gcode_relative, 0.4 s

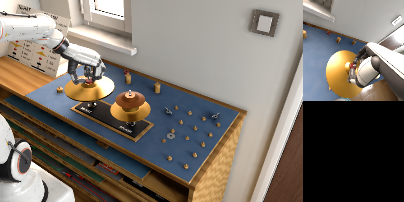R 503 105 142, 2 -2 -100, 83 -56 3, 10, tips 25 44 154, 25 87 156, 9 64 91, -14 60 82, -31 59 74. Base. Camera -180 -644 752, 68 45 -58, 56 -83 2

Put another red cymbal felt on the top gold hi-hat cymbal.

G91 G1 X1.0 Y-40.3 Z8.9 A0.0 B0.0 C-2.8 S15.7
M100 (thumb) -0.6 -5.9 0.4
M100 (index) -0.6 5.8 0.3
M100 (middle) 0.0 -0.5 1.0
M100 (ring) 0.4 0.0 1.3
M100 (little) -0.3 -0.5 1.1
